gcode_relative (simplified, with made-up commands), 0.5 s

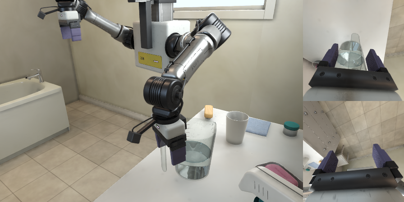R 517 -6 345, 0 0 -100, 0 -100 0, 94. L 537 615 95, -11 3 -99, -29 -96 0, 75. Camera 893 967 461, -59 -70 -40, -76 65 -3

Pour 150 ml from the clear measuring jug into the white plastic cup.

T2 G91 G1 X7.3 Y-2.0 Z43.5 A-0.1 B-0.2 C-0.3 S74.9
